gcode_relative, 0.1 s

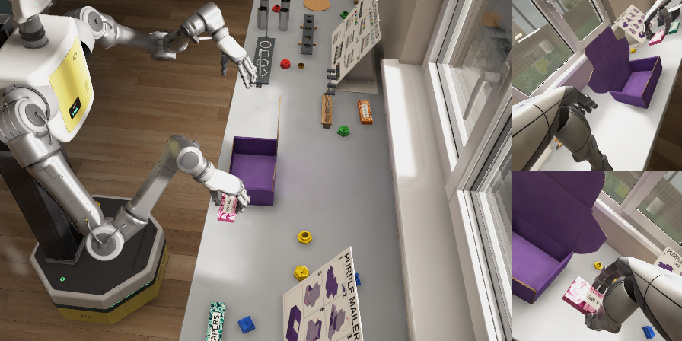R 629 -224 915, 0 0 -100, 100 0 0, 45, tips 13 19 134, 25 80 135, 6 80 135, -11 79 132. L 579 283 984, 8 -4 -100, -86 50 -9, 104, tips 9 10 133, 25 -112 135, 6 -113 135, -12 -113 131. Base. Camera 785 -1111 2056, -6 67 -74, 99 11 2

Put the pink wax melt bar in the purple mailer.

T1 G91 G1 X-0.4 Y22.4 Z1.4 A-0.1 B0.0 C0.4 S30.2
